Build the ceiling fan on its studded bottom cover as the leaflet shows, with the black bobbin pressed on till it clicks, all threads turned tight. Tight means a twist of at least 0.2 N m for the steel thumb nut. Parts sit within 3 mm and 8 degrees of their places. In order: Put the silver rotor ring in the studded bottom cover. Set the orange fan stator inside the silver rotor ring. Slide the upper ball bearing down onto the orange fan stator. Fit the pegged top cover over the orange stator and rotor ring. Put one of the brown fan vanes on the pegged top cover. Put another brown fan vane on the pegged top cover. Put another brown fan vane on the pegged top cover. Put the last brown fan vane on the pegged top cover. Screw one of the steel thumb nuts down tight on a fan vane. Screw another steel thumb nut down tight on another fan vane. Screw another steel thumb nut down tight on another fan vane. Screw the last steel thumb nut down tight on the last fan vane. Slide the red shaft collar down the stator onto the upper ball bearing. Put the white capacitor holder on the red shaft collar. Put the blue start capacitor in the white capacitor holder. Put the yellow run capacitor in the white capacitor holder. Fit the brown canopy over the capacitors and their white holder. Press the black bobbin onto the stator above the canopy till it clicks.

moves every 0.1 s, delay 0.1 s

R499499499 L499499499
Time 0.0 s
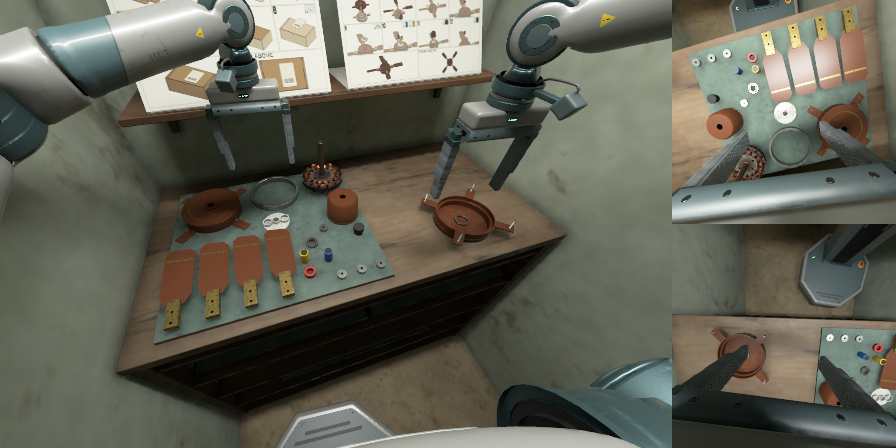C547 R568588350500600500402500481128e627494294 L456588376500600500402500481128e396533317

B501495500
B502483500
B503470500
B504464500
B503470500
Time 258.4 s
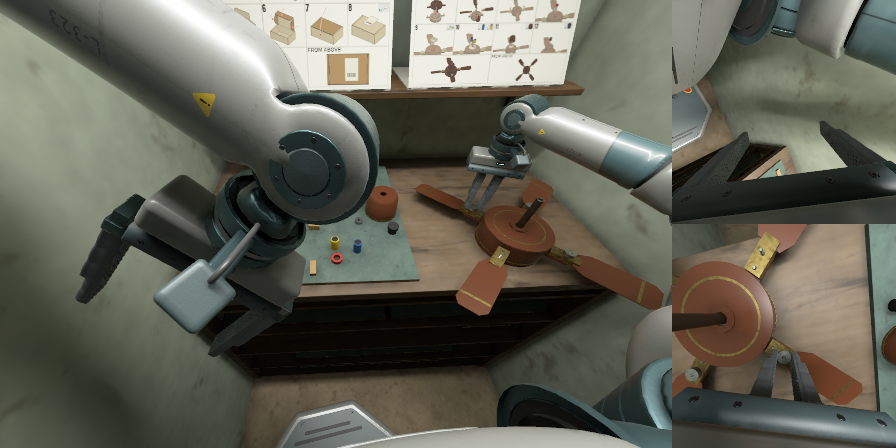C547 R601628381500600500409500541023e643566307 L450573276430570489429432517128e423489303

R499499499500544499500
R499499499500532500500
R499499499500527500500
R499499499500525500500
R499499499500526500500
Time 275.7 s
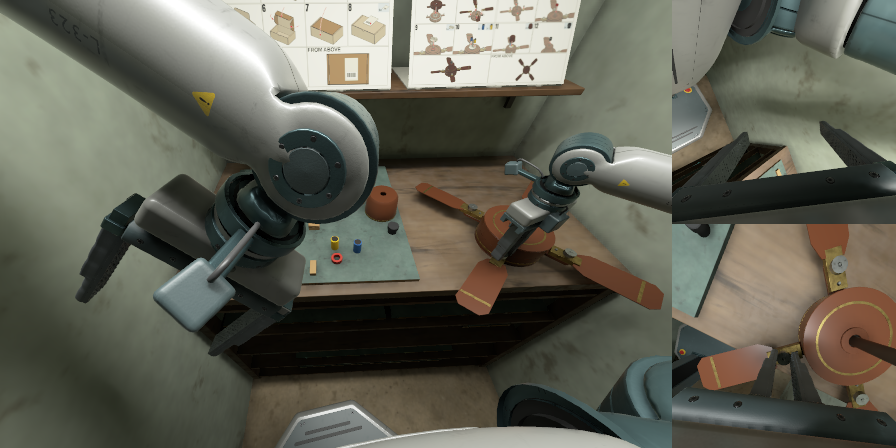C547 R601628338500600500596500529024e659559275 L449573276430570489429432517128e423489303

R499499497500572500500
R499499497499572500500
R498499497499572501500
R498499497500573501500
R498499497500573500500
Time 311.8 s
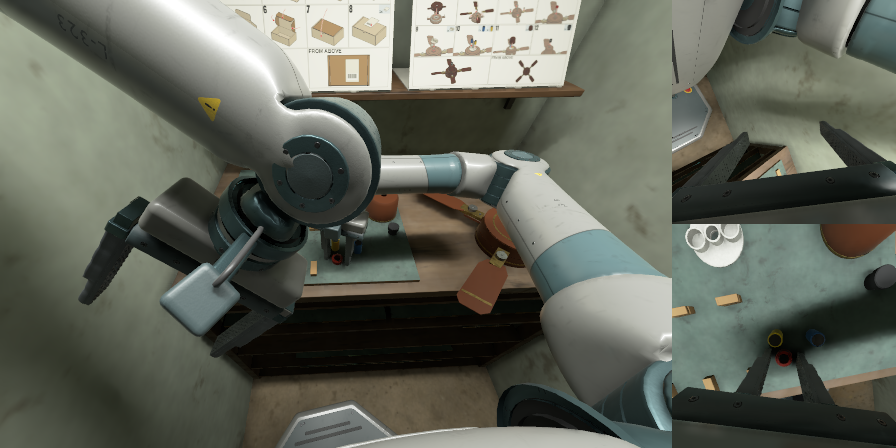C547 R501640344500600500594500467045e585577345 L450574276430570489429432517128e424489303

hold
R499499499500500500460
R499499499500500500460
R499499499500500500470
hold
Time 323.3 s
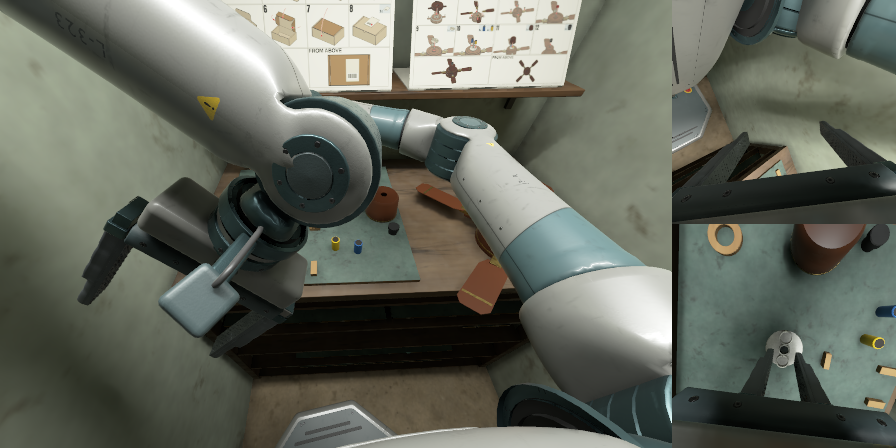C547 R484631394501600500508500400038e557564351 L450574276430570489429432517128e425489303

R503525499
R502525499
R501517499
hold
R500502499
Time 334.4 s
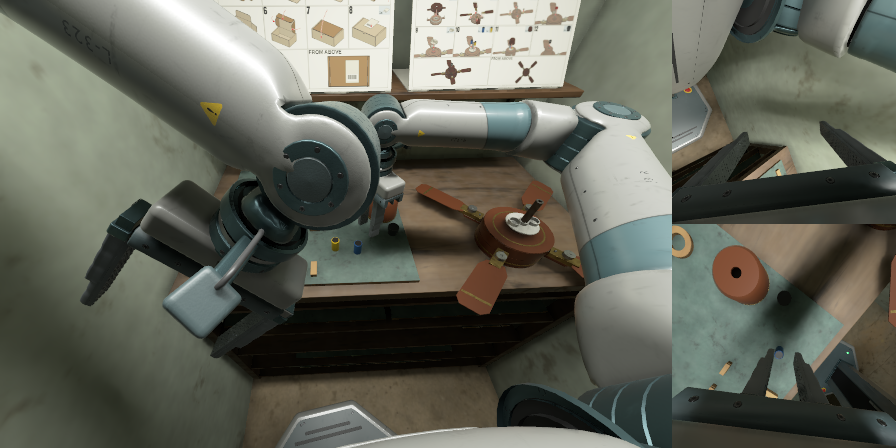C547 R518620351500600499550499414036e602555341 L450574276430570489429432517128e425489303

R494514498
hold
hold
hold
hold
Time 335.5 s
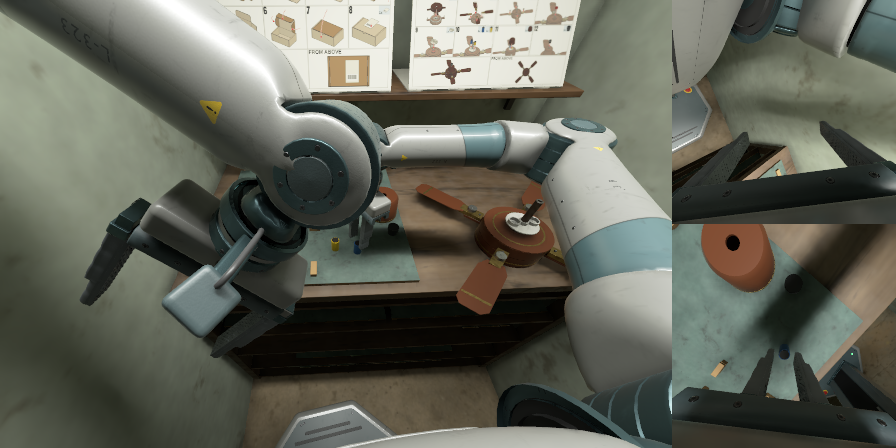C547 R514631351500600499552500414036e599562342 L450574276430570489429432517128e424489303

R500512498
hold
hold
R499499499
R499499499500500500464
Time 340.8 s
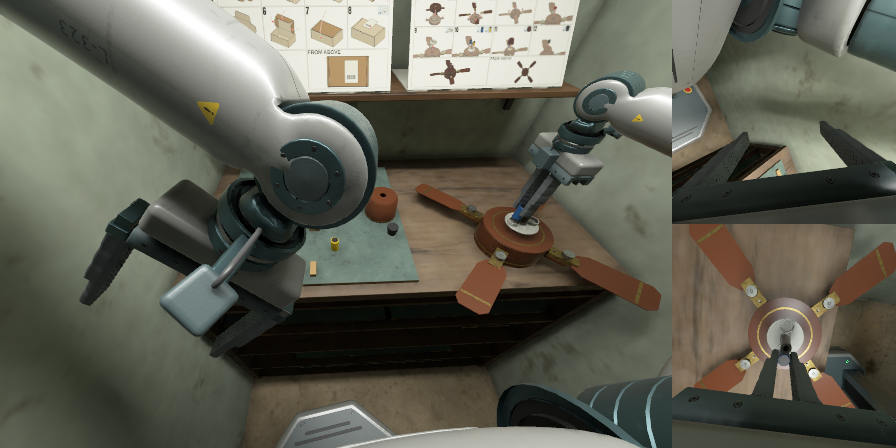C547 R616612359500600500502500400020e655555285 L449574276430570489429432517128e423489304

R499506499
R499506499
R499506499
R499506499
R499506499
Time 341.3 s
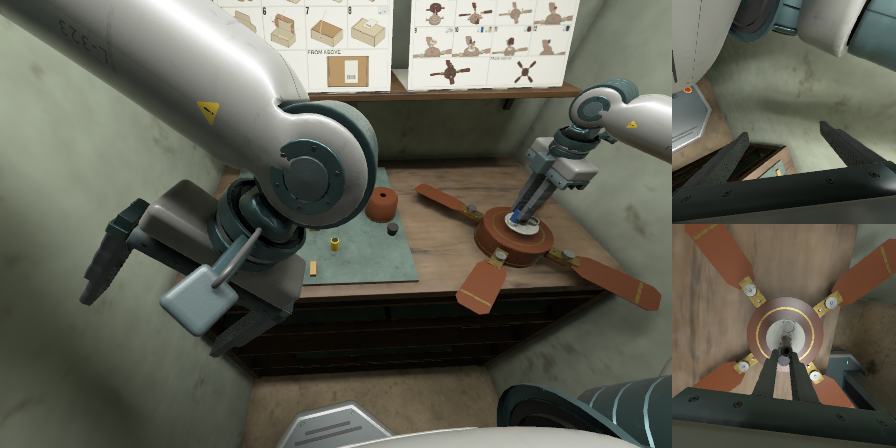C547 R616615359500600500502500400020e655556285 L449574276430570489429432517128e423489304

R499506498
R499505498
hold
hold
hold
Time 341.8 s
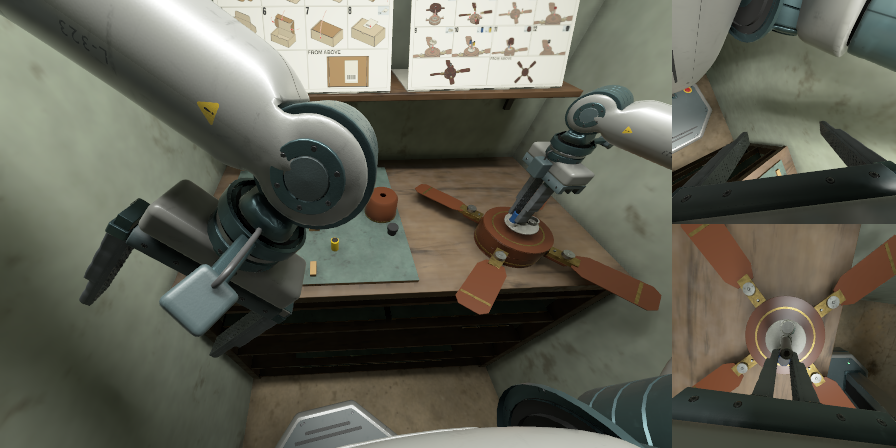C547 R616617359500600500502500400020e656556284 L449574276430570489429432517128e423489304

hold
R500500499
R500499499500500500514
hold
R499498499
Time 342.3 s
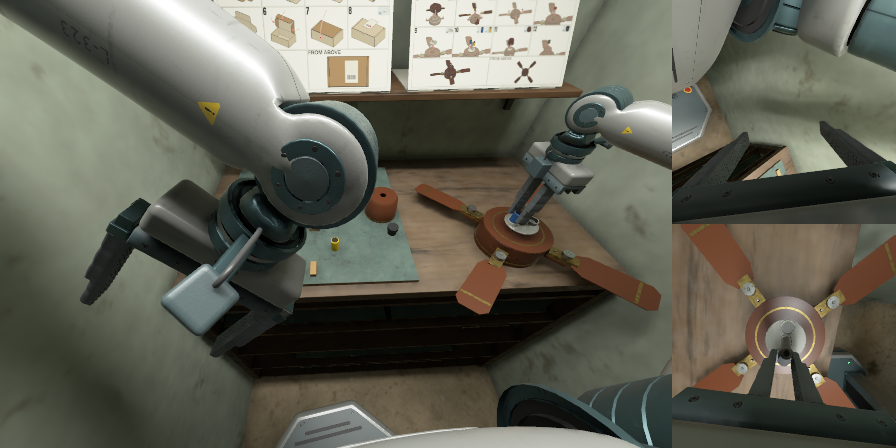C547 R616617359500600500502500400034e656556284 L450574276430570489429432517128e424489304

hold
R498496498
R499488498
R498478499
R490463499500498500500
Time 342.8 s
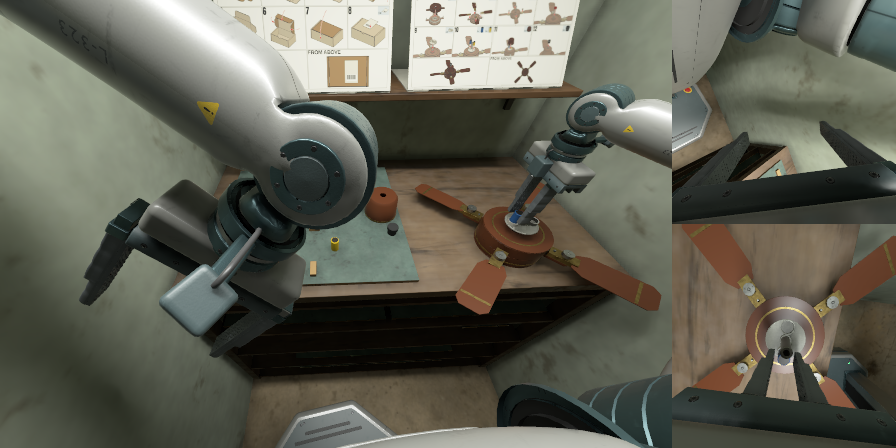C547 R616617359500600500502500400034e656556284 L449574276430570489429432517128e423489304

R478452498500497500503
R457454497500494500500
R438465495500492500500
R424480495500490500500e478487540
R418491494500490500500e474488544
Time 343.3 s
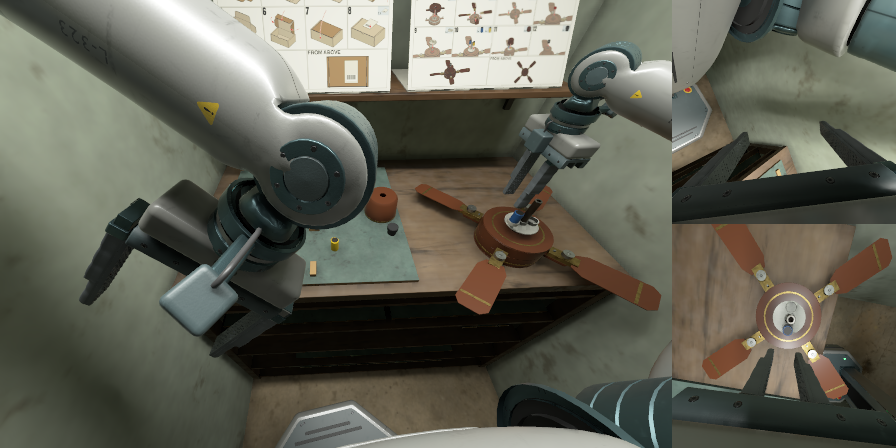C547 R603601359500600500509500400037e653553291 L449574276430570489429432517128e423489304

R416498494500490500500
R415503493499490500500
R415506493500490500500
R415509493500490501500
R415511493500489501500
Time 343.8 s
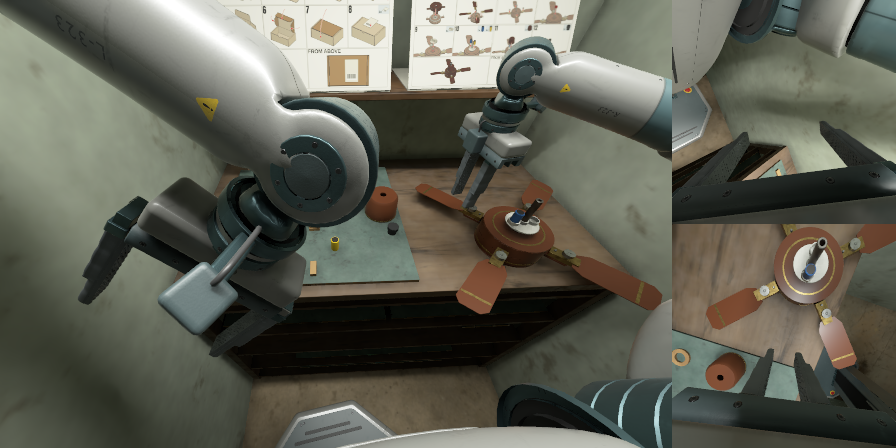C547 R574600358501600500521500402037e641549309 L450574276430570489429432517128e424489303

R416512493500489501500
R416513494500489501500e442499550
R416515494500490500500e438499548
R416517494500490500500
R417519494500490500500
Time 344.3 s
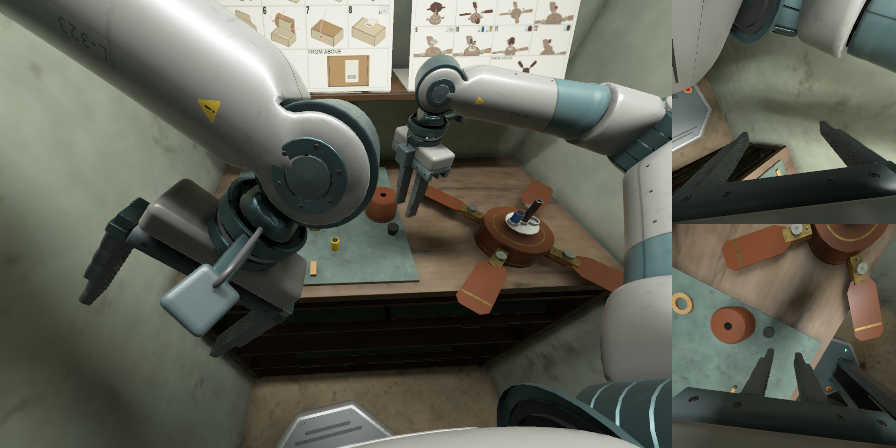C547 R538606356501600500536500407037e620548330 L450574276430570489429432517128e424489303

R418522494500490501500
R421527494500490501500
R429532494500490501500
R440536494500491501500
R458534496
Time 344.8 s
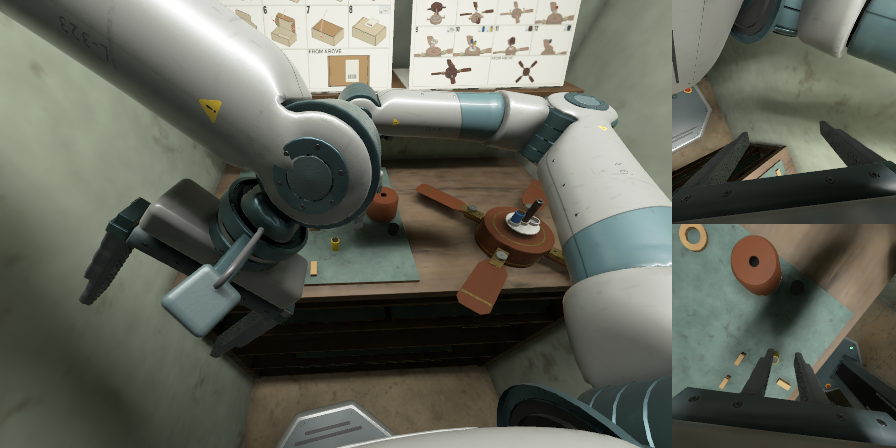C547 R507617354501600499548499412037e593552345 L450574276430570489429432517128e425489303

R475529497501497501500
R488519498
hold
hold
hold
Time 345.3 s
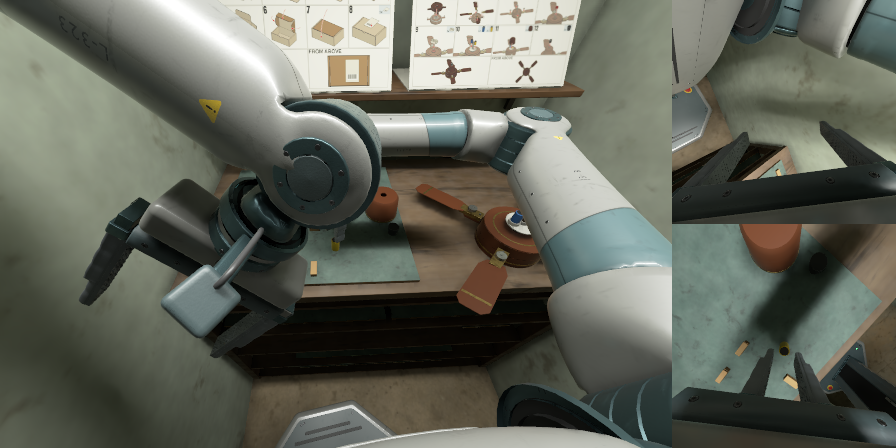C547 R499626353500600500552500414037e583559348 L450574276430570489429432517128e424489303

hold
R500504500
R501511500
R502519500
R502524500
R502523499e501512499
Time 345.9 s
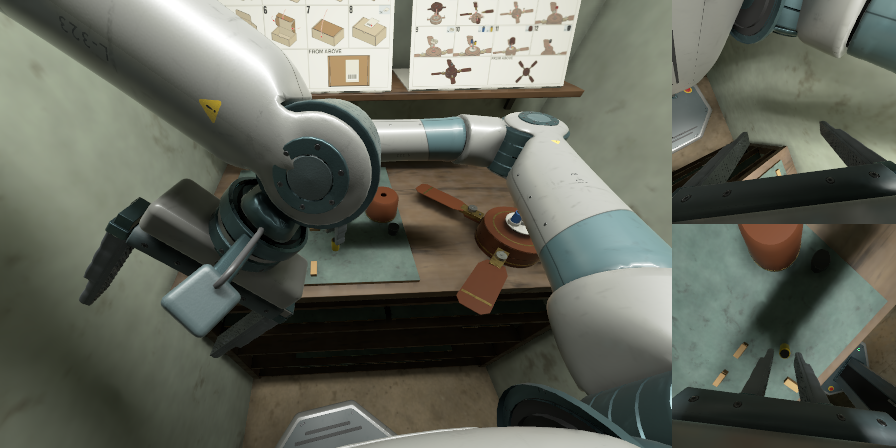C547 R499629354500600500552500414037e583561348 L450574276430570489429432517128e425489303

R501518499
R500511499
hold
hold
hold
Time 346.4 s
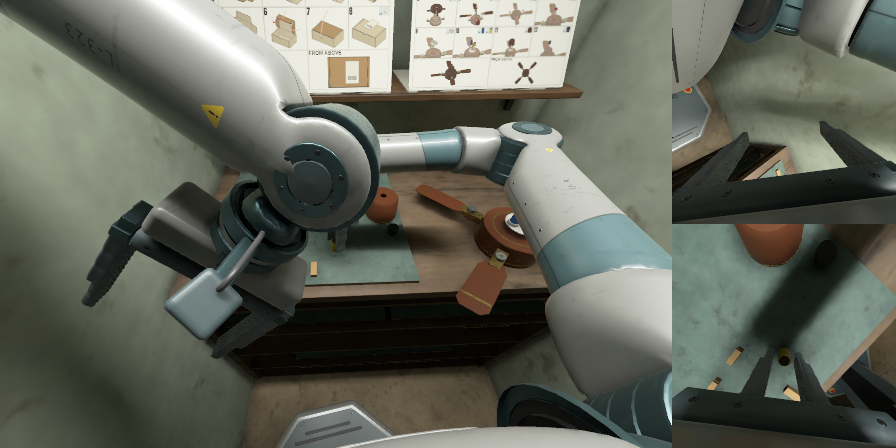C547 R499637354500600500552500414037e584565347 L450575276430570489429432517128e425489303

R500499499500499500463
hold
hold
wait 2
R499495498
R499491498
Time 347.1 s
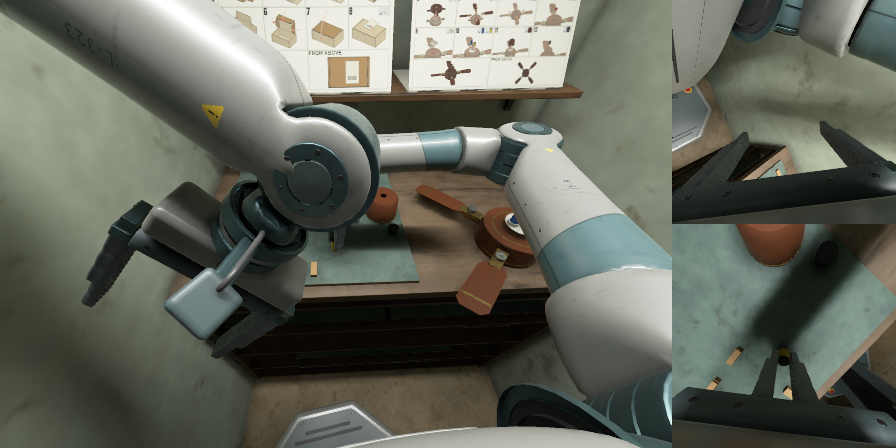C547 R500637354500600500552500415020e584565347 L450575276430570489429432517128e425489303

R499488499
R499488499
hold
hold
hold
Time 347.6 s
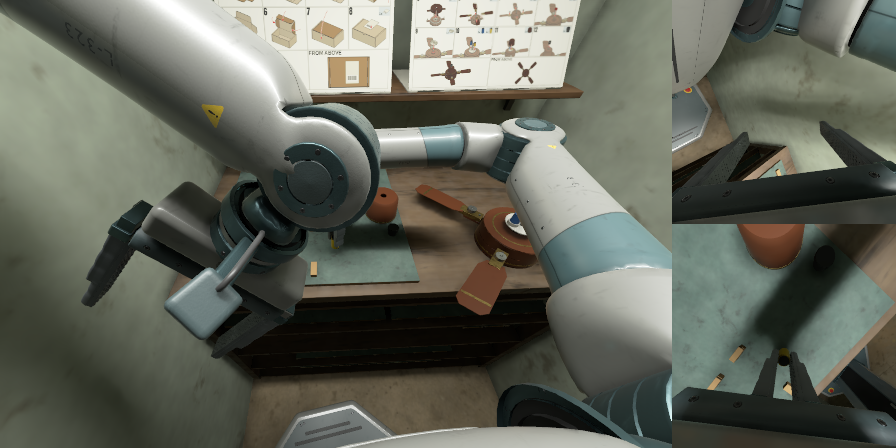C547 R499634354500600500552500415020e584563347 L450575276430570489429432517128e425489303

R500498499
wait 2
R504491499500501500500 Le496505498
R509484500500502500500
R517479502500503500500
R523477503500504500500
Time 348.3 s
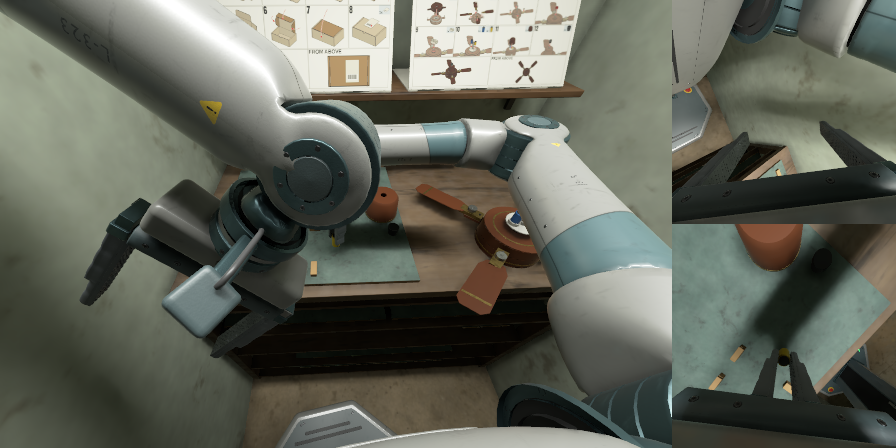C547 R500630354500600500552500414020e585561347 L450574276430570489429432517128e424489303

R528480504500504499500
R531482505500504499500
R533484505500503499500
R534485505500503500500
R534486505500503500500
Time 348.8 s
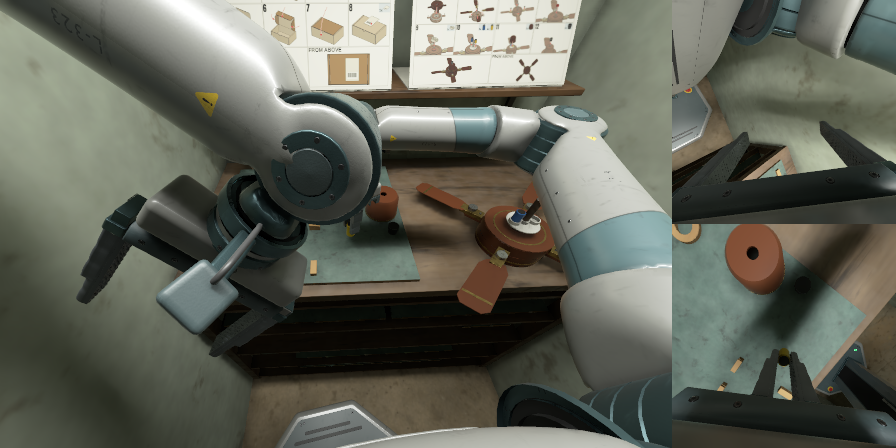C547 R511622356500600500547500412020e595557344 L450573276430570489429432517128e424488303

R534487504500504500500
R533487504500504500500
R534488504500504500500
R534488505500503499500
R534488505500503499500
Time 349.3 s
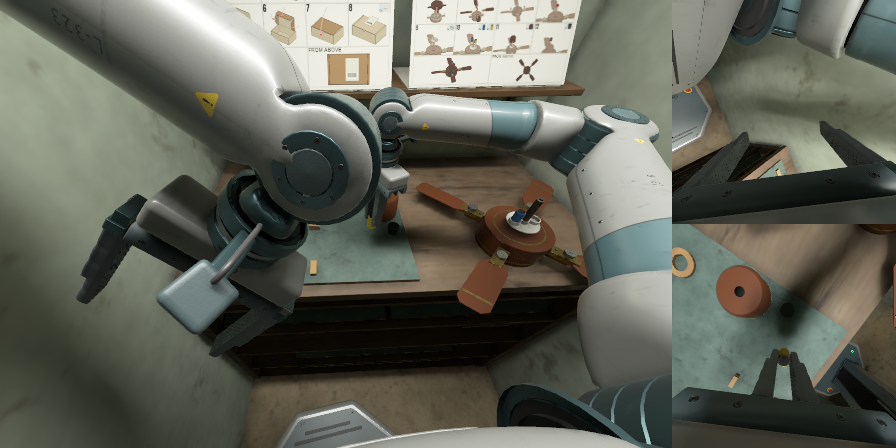C547 R523618358500600500543500410020e607555339 L450573276430570489429432517128e424488303

R534488505500504499500
R534488504e527494483
R534488504500504500500e527493482
R534488504500504500500
R534488504
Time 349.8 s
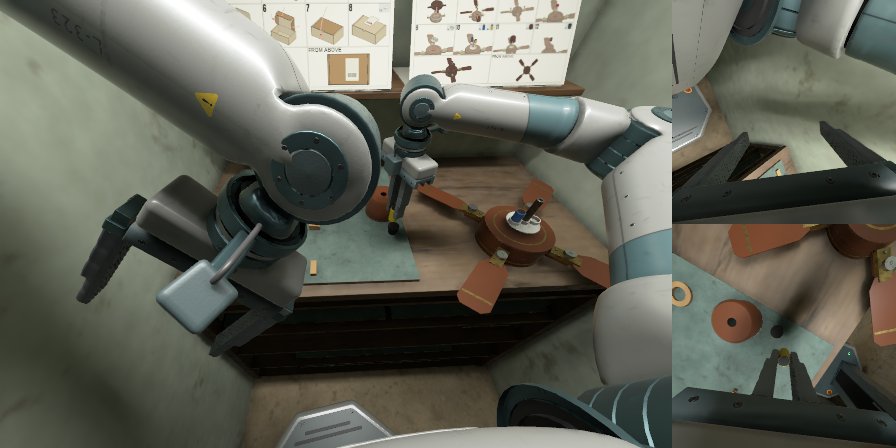C547 R537614360500600500539500408020e618553332 L450573276430570489429432517128e424488303

R534489504500504499500
R534489504
R535489504500504499500
R534488504500504500500
R535488503500504500500
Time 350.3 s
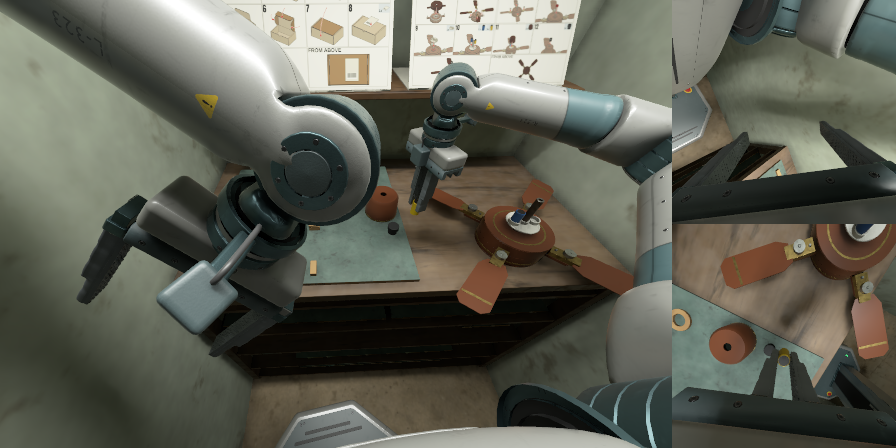C547 R552609362500600500534499406020e627551325 L450573276430570489429432517128e424489303

R535488503501504500500
R535489503
R534488503500503499500
R534488503500503499500
R534488503500504499500
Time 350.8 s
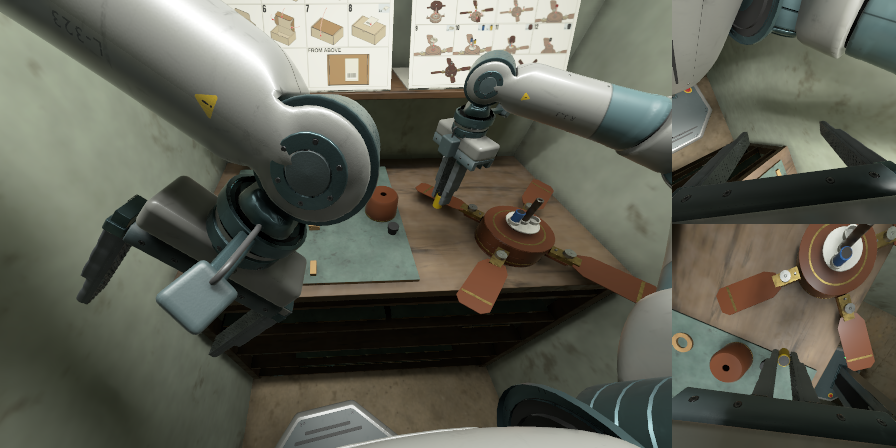C547 R566605364500600500530500405020e635551317 L450573276430570489429432517128e424489303

R534489503500504500500
R534489502500504500500
R535488502500504500500
R535488502
R534488502500503499500
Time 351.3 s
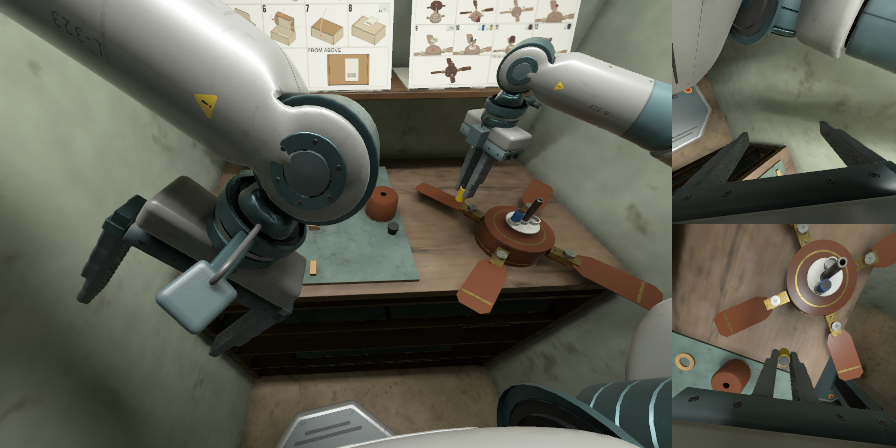C547 R580601366500600500525500403020e641551310 L450573276430570489429432517128e423489303

R534488501500504499500e512496483
R534488501
R534488501501504500500
R534488501501504500500
R535488500
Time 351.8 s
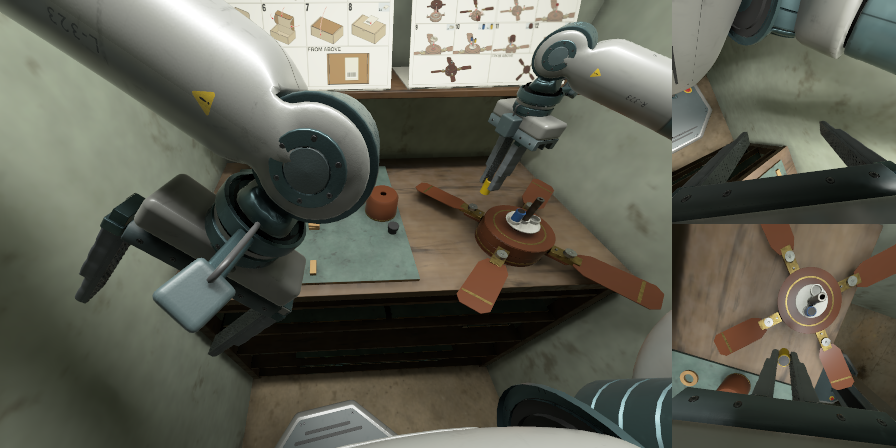C547 R593596367500600500520500402020e645549303 L450573276430570489429432517128e423488303

R535488500500503499500
R535488499500504499500
R534488499500504499500
R534489498500504500500
R535489497500503500500
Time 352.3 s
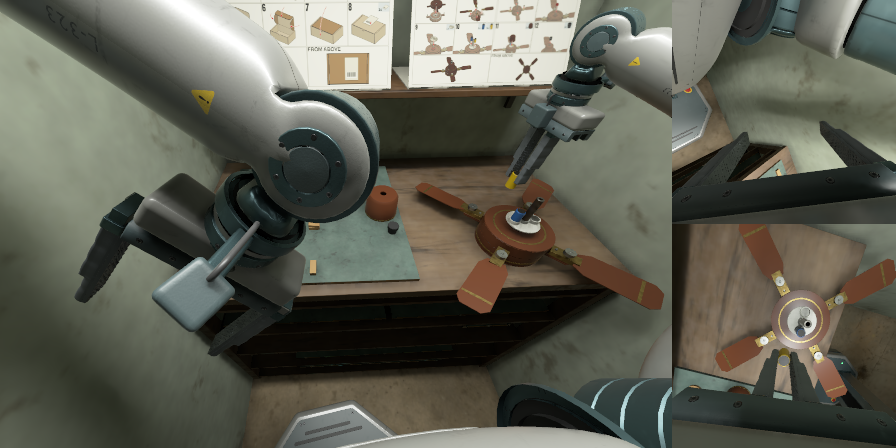C547 R607592367500600500515500401020e649549297 L450573276430570489429432517128e423488303

R535490496500503500500
R535491495500504499500
R534494493500504499500
R534498490500504499500
R530506488500504499500
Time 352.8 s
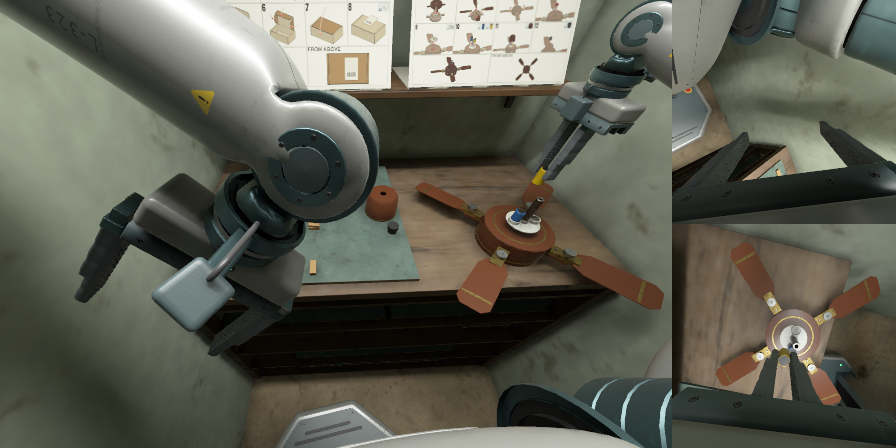C547 R620589366500600500511500401020e652550292 L449573276430570489429432517128e423488303

R525515486500504500500
R516524486500504500500
R508530488
R503533490500503500500
R499533493501503500500
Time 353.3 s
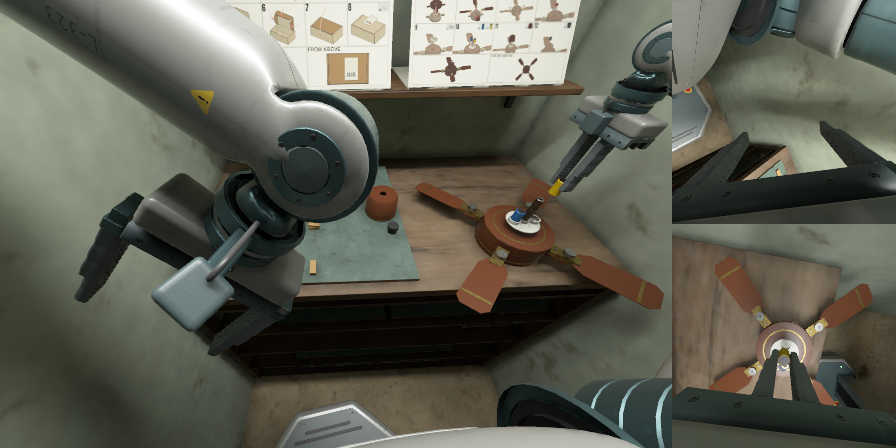C547 R631595361500600499505499400020e655553284 L449573276430570489429432517128e423488303

R499531495
R499527497501502500500
R499518498500501500500
hold
hold
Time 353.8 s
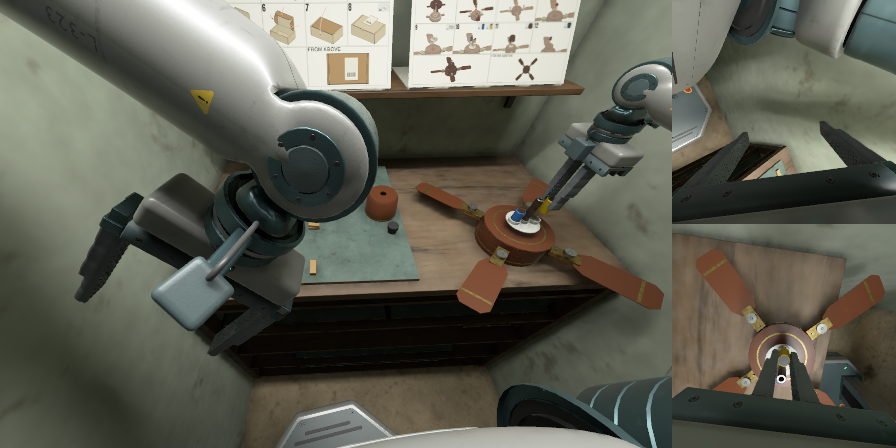C547 R631608360500600500502500400020e657555280 L449573276430570489429432517128e423489303

hold
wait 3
R498499498
R496501498
R495503498
R495504498
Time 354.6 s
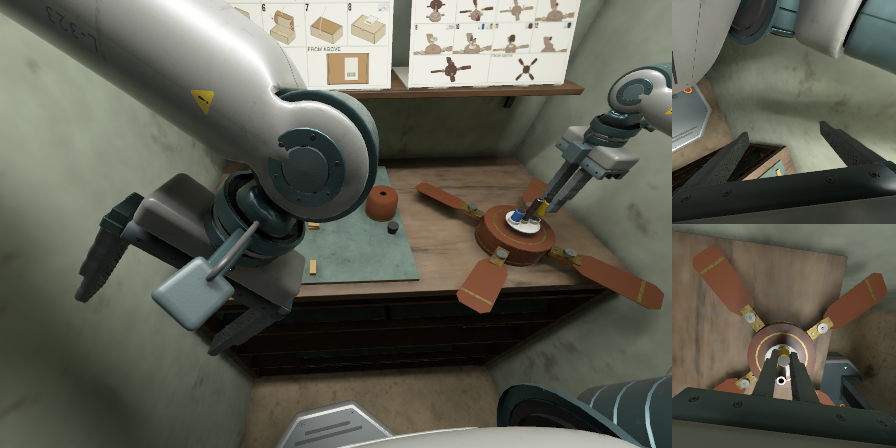C547 R630609360500600500502500400020e657555280 L449573276430570489429432517128e423488303

R496505499
R497505499
R498506499
R498506499
R499506498
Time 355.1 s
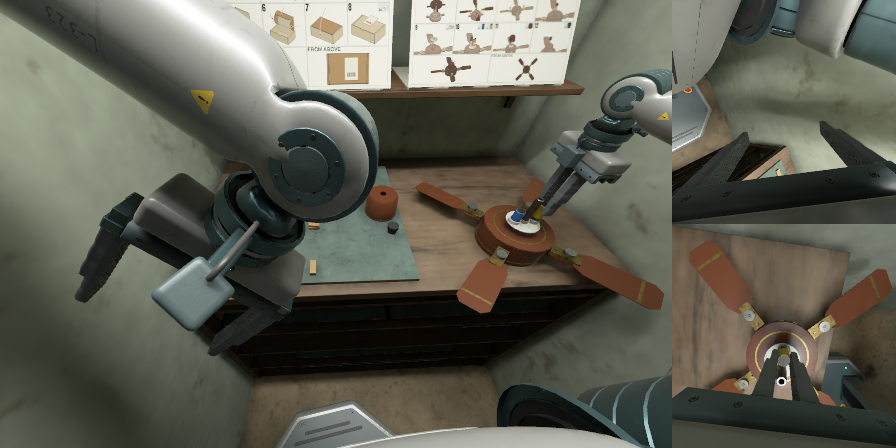C547 R629611360500600500502500400020e657556280 L449573276430570489429432517128e423488303

R499506498
R500506499
R499506499
R499507499
R499499499
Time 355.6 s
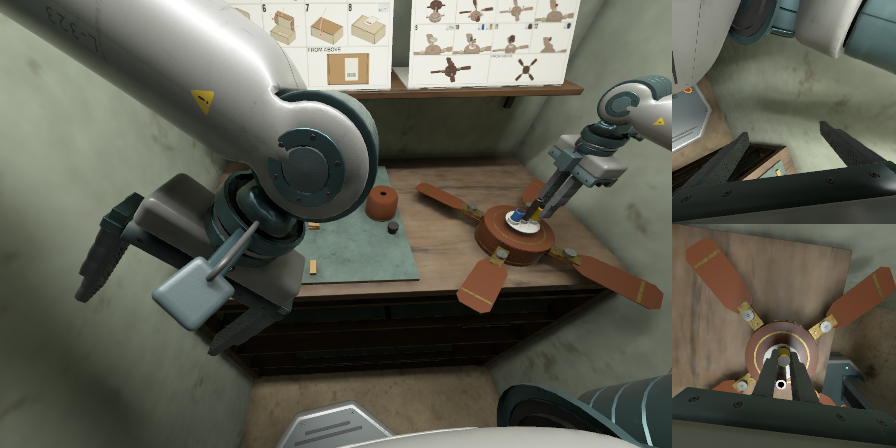C547 R629613360500600500502500400020e657556280 L449573277430570489429432517128e423489303

hold
hold
hold
hold
hold
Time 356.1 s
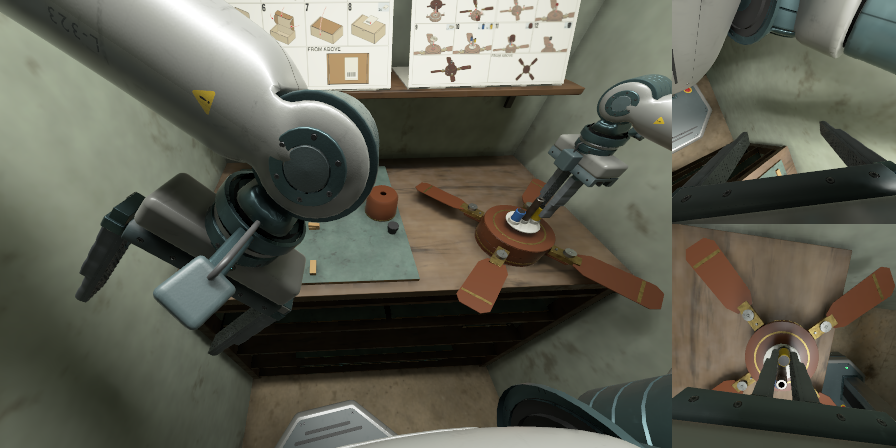C547 R629613360500600500502500400020e657556280 L449573276430570489429432517128e423489303

R498499499
R497500498
hold
R498500497
R500500496
R502500496
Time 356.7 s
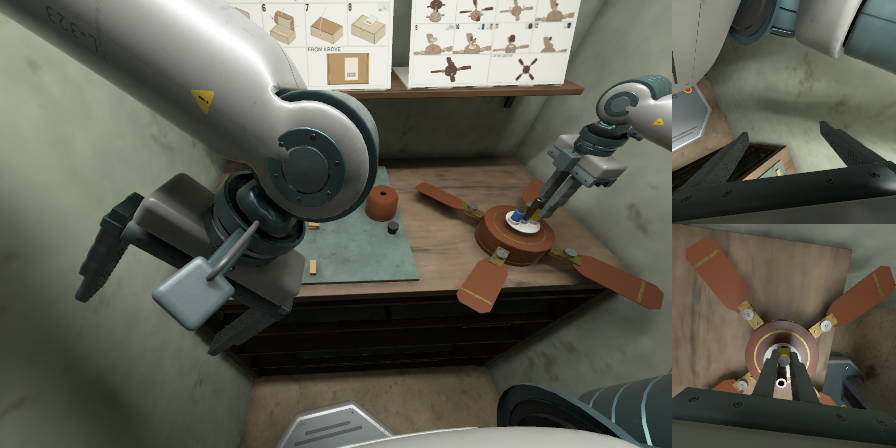C547 R629613360500600500502500400020e657556280 L449573276430570489429432517128e423489303

R503500497
R503500498
R502500500
R502500501
R501500502
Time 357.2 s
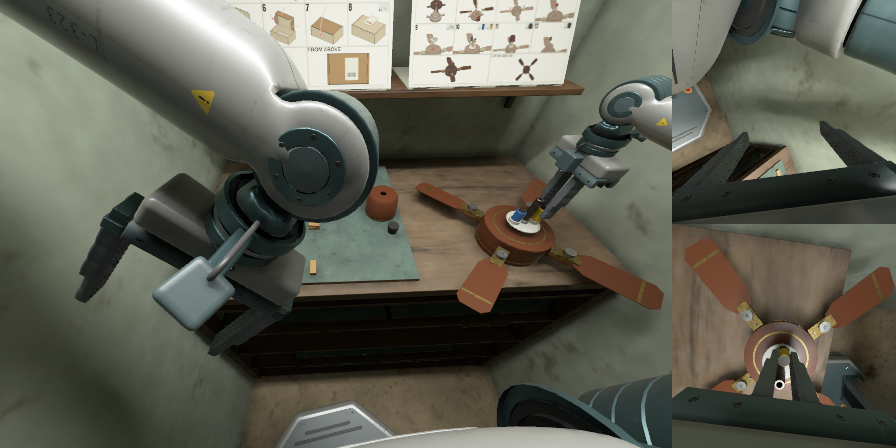C547 R629613359500600500502500400020e658556280 L449573276430570489429432517128e423489303

R499500503
hold
R496499501
R496499500
R495498499
